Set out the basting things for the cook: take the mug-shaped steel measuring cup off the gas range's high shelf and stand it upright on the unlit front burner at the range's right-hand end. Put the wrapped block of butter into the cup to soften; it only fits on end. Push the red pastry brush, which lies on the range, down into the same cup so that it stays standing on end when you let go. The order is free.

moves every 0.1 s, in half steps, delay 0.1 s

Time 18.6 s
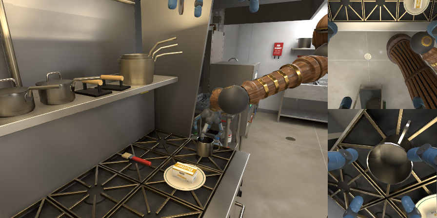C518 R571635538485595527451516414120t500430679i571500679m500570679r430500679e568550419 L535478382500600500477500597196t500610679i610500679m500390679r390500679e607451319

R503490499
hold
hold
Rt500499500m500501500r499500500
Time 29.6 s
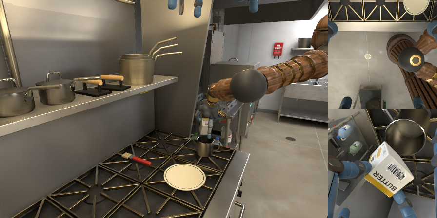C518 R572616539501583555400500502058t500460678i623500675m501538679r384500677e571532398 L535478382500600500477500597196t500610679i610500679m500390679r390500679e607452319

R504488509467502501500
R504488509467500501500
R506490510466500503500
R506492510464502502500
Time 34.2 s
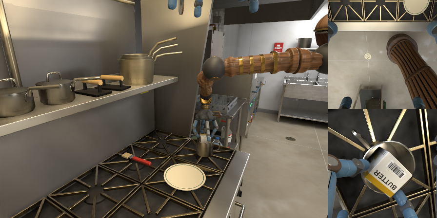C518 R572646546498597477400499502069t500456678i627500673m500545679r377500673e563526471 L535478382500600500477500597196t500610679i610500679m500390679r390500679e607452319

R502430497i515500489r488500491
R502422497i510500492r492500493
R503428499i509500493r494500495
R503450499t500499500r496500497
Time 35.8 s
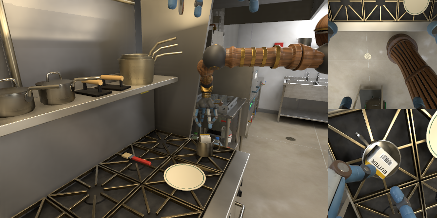C518 R572627546498597477400499502045t500471679i633500667m500536681r365500666e562514468 L535478382500600500477500597196t500610679i610500679m500390679r390500679e607452319

Ri486500507r514500507
Ri485500506r514500506
Ri485500506m500499500r512500505
Ri485500505r510500504
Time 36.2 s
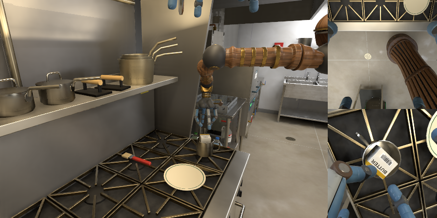C518 R572627546498597477400499502036t500472679i613500678m500528679r384500676e562514468 L535478382500600500477500597196t500610679i610500679m500390679r390500679e607452319

Ri485500504r508500502
R499498497502498501500i485500504
R481504489507494504500i484500503r505500501
R458510480512488507500i484500502r505500501
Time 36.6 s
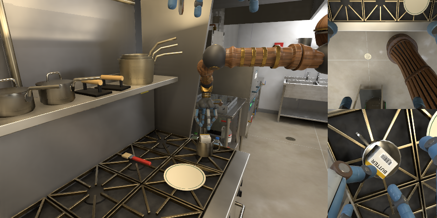C518 R571627546498598478400499501035t500472679i595500684m500528679r396500680e561514467 L535478382500600500477500597196t500610679i610500679m500390679r390500679e607452319

R437514470517482507500i484500502r505500500
R423518465520478509500i484500501r504500500
R417520463522478513500i484500500r504500500
R417522463524476514500i484500500r505500500
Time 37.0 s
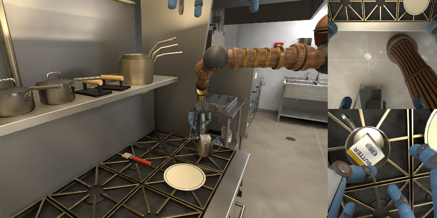C518 R558631541495599489401493488035t500472679i575500686m500527679r402500681e560515455 L535478382500600500477500597196t500610679i610500679m500390679r390500679e607452319

R417522463525476512500i485500499r505500500
R417522463525476512500i485500498r505500500
R416522462522476513500i485500498r505500500
R416522462522476513500i485500497r505500500
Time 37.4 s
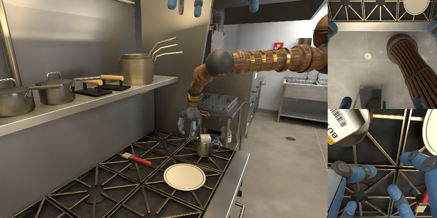C518 R538636534486599505406489468035t500472679i555500685m500527679r408500681e560519438 L535478382500600500477500597196t500610679i610500679m500390679r390500679e607452319

R416522462524476514500i485500496r505500499
R417522460524474514500i485500496r504500499
R418522461524476514500i486500495r504500499
R417522463524476514500i486500495r505500499
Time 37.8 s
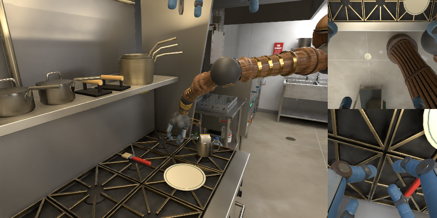C518 R518641526475595517415487449035t500472679i537500681m500527679r414500680e562526424 L535478382500600500477500597196t500610679i610500679m500390679r390500679e607451319

R417522463524476514500i486500494r505500499
R416524465523476516500i487500493
R416524465523474516500i487500493
R419524464524474514500i487500492
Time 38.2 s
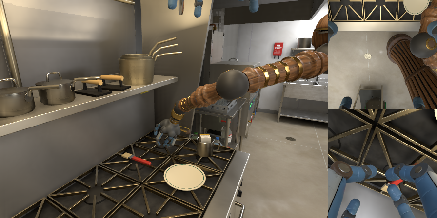C518 R498647518462588528427490432035t500472679i519500674m500527679r420500679e566537415 L535478382500600500477500597196t500610679i610500679m500390679r390500679e607451319

R421522465524476514500i488500492
R422520466521478515500i488500491
R436518472518480513500i489500491
R451514476515484511500i489500491
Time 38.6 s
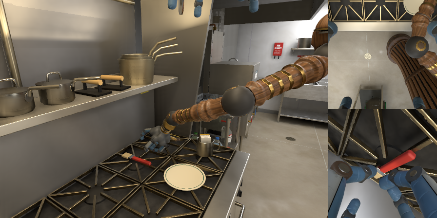C518 R479652511449579534442497419035t500472679i504500664m500527679r420500679e571550411 L535478382500600500477500597196t500610679i610500679m500390679r390500679e607451319

R475506488509490508500i490500490
Ri490500490
Ri491500489
Ri491500489
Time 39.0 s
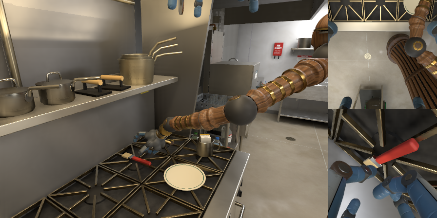C518 R472654508443574535448500414035t500472679i491500652m500527679r420500679e573557411 L535478382500600500477500597196t500610679i610500679m500390679r390500679e607451319

R503498499i492500489
Ri493500489
R509506496
R521522492500502500500i496500493
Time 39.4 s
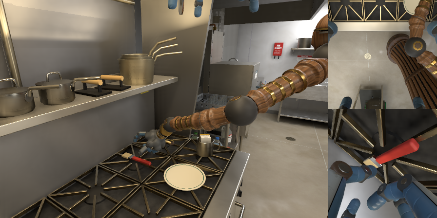C518 R472654508443574535449500414035t500472679i480500638m500527679r420500679e573557411 L535478382500600500477500597196t500610679i610500679m500390679r390500679e607451319

R530538488i496500493
R533548487i497500493
R527550490i498500495
R517544494i499500496
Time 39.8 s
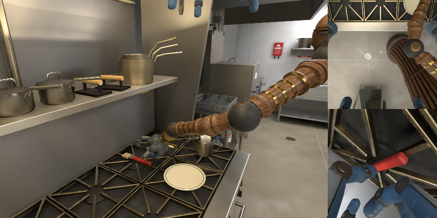C518 R477662506443574535448500415035t500472679i476500629m500527679r420500679e577563409 L535478382500600500477500597196t500610679i610500679m500390679r390500679e607451319

R509534496
R505524499
R503512499
hold
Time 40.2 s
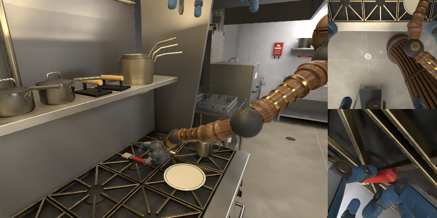C518 R478671506443574535448500415035t500472679i475500626m500527679r420500679e579569411 L535478382500600500477500597196t500610679i610500679m500390679r390500679e607452319

hold
hold
hold
Rt500505500m500496500
